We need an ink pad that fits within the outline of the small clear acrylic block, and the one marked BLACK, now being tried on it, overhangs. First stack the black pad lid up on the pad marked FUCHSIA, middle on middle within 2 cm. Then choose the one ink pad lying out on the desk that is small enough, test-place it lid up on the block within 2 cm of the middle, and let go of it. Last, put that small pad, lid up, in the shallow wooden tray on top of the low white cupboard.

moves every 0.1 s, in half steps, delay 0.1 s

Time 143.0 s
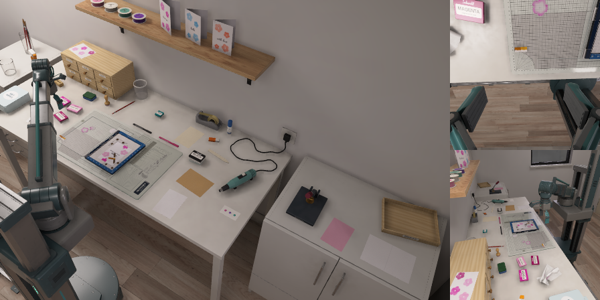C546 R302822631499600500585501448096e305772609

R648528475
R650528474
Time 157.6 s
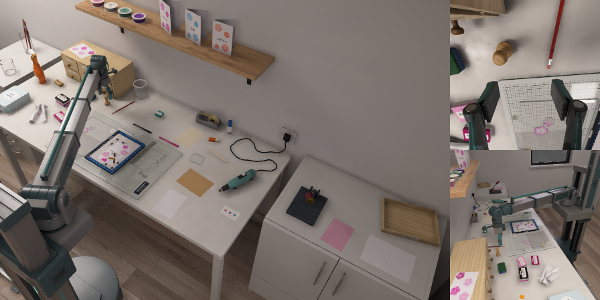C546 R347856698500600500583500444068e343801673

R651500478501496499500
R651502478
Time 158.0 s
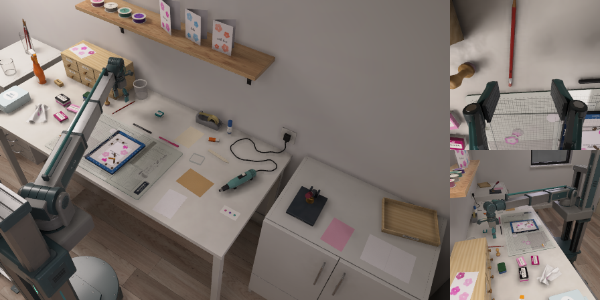C546 R368856695500600500584500445068e364801670

R651508478
R650512477499498499500
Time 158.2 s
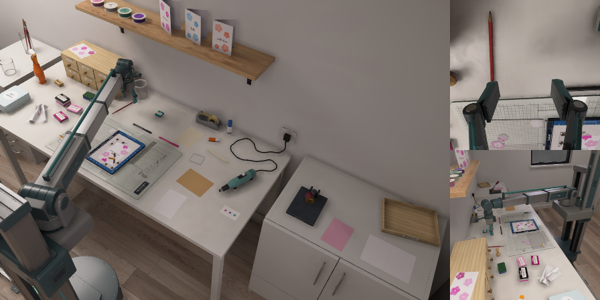C546 R383856692500600500584501446068e375801668

R648520478499498499500
R646526478
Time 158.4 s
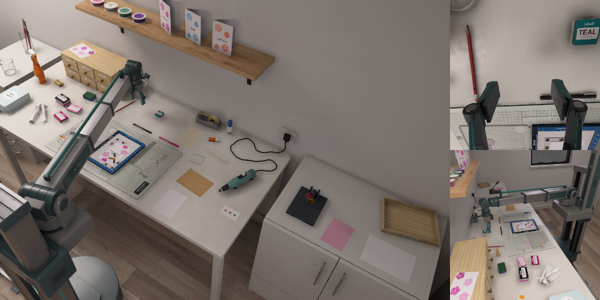C546 R392857691499600500584501446068e386802667

R624530482500498500500
R599530485
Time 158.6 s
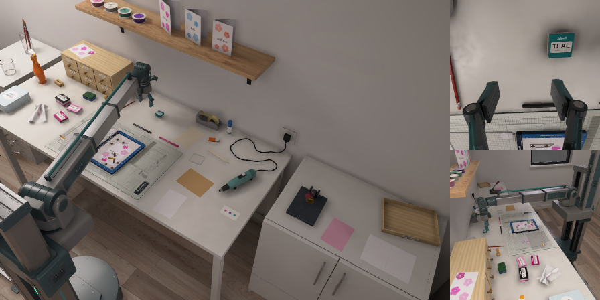C546 R406859689500600500585500447068e396803666

R561522490
hold
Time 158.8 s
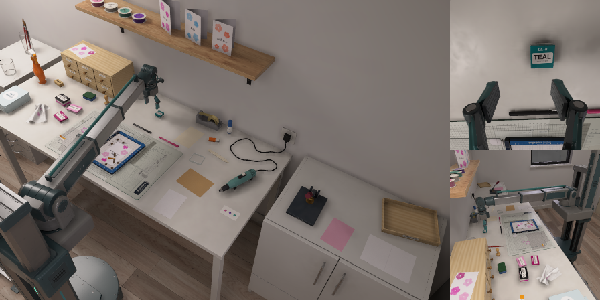C546 R414861688499600500585501447068e404805665

hold
hold
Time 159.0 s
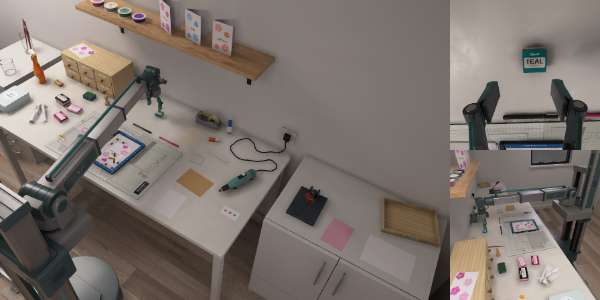C546 R416862687499600500585501447068e407807664

hold
R514522503
R527544507
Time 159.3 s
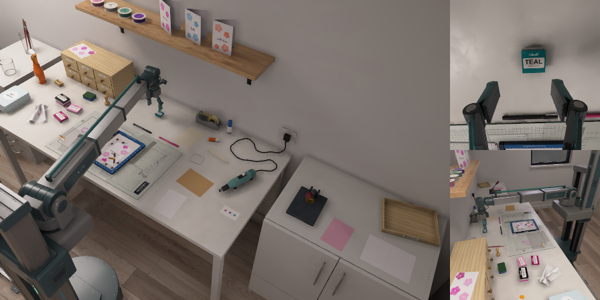C546 R417862687500600500585500447068e408807664

R534568508500498500500
R530578507
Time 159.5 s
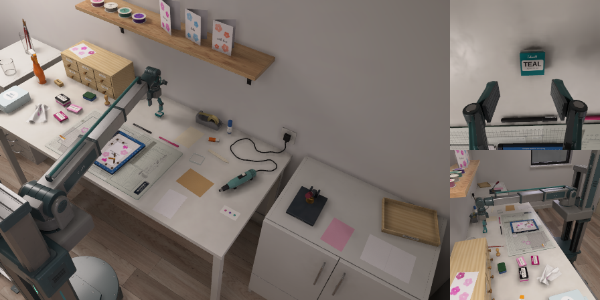C546 R418865688500600500585500447068e409809665

R518570504
R509554503
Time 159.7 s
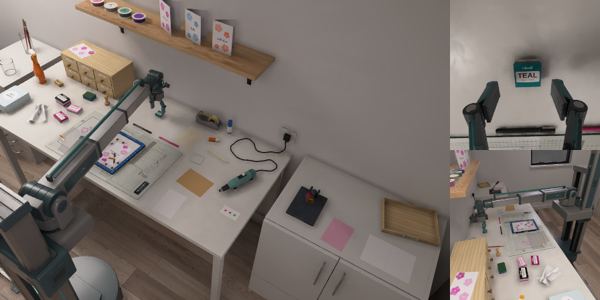C546 R420869688500600500585500448068e411814665

R503532503
hold
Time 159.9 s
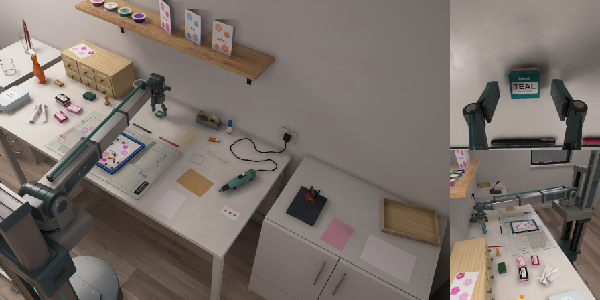C546 R422875689500600500585500448068e412819666

R500506500
R499502499500500500460
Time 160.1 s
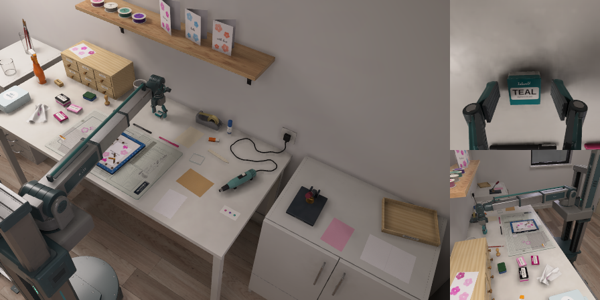C546 R422878689500600500586500448068e412820666

R499500499500500500460
R500500500500500500460
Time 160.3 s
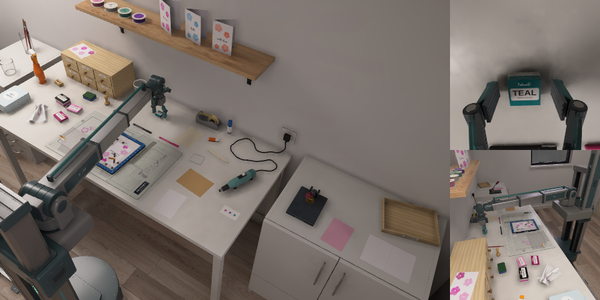C546 R422878689500600500586500448068e412821666

R500500500500500500460
R500500500500500500460
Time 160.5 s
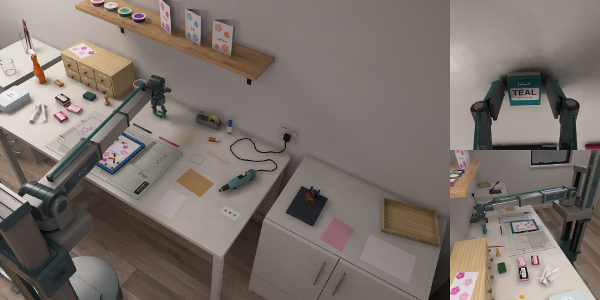C546 R422878689500600500586500448050e412821666

R500500500500500500460
hold
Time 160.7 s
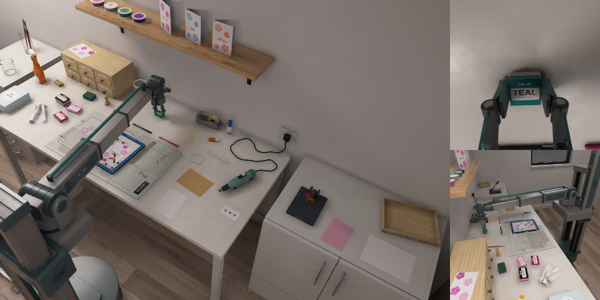C546 R422878689500600500586500448039e412821666

hold
hold
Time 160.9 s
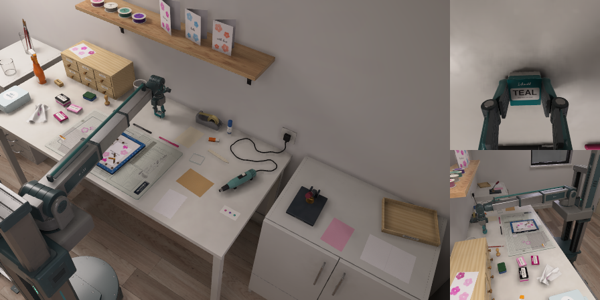C546 R422878689500600500586500448039e412821666

hold
R500478500
R501454499
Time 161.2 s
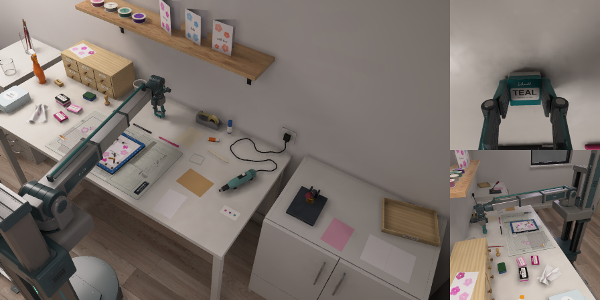C546 R422878689500600500586500448039e412821666

R510420487
R520398472
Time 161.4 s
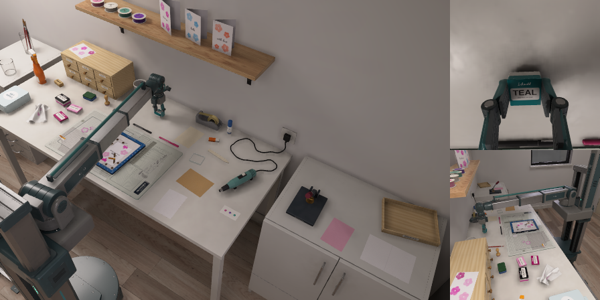C546 R422876689500600500586500448039e412818666

R539398443
R557412416
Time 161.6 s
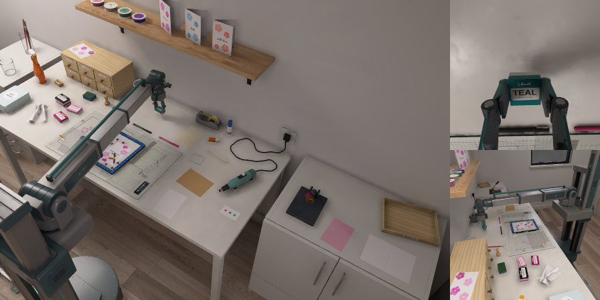C546 R424866686500600500586500448039e413812664

R574440394
R583464382
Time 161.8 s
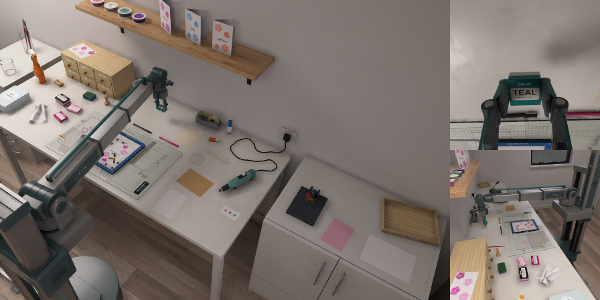C546 R428859680500600500585500448039e417805659

R587480378
R587492375
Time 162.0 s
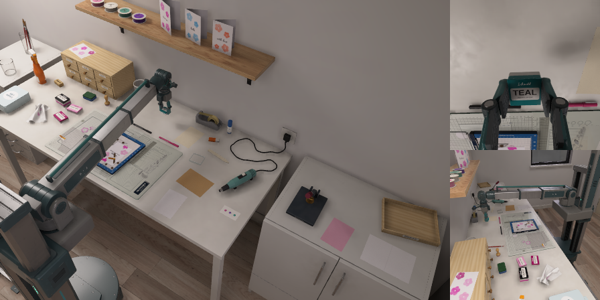C546 R435856670499600500586501448039e422802651

R588498374
R588500374
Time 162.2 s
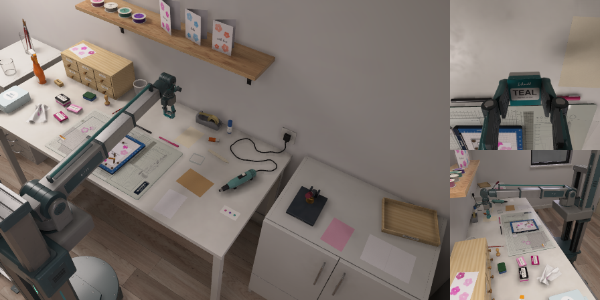C546 R442856661499600500586501448039e428801641

R588500374
R588502374
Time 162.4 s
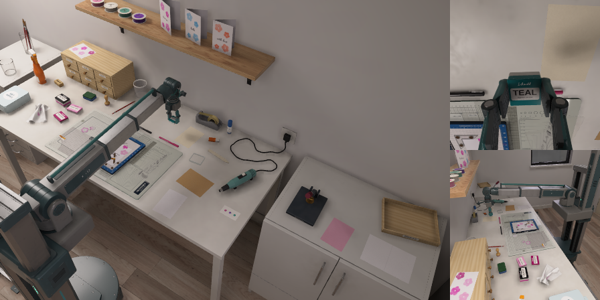C546 R449856651499600500586501448039e434801632

R588504374499502499500
R588508374
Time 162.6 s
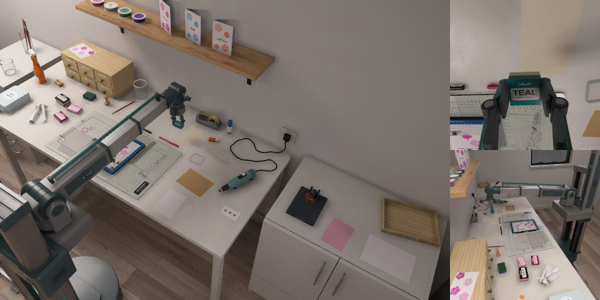C546 R456856641499600500586501448039e440801623

R587512375
R586516379
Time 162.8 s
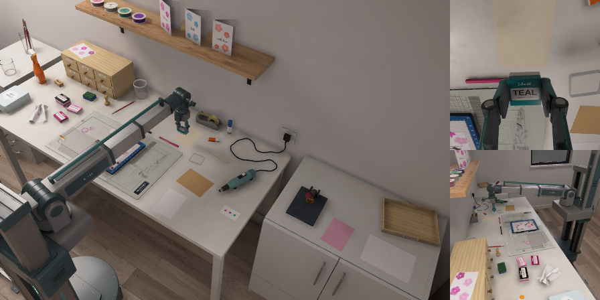C546 R463856631500600500585500448039e445801614

R574518394
R559518415
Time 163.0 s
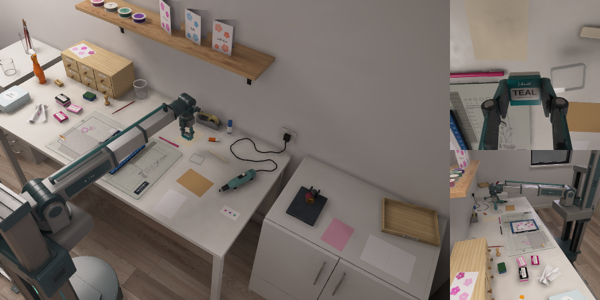C546 R470858621500600500585500447039e451802605

R536514446
hold
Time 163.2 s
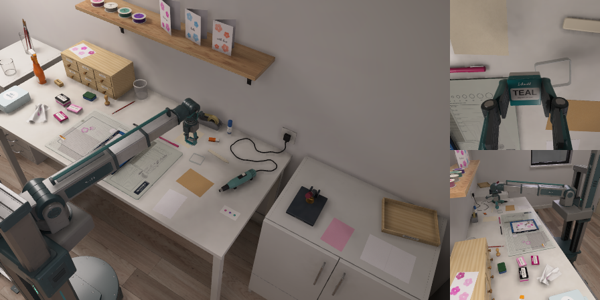C546 R474859614500600500585500447039e456804599

R507502490
R503500497
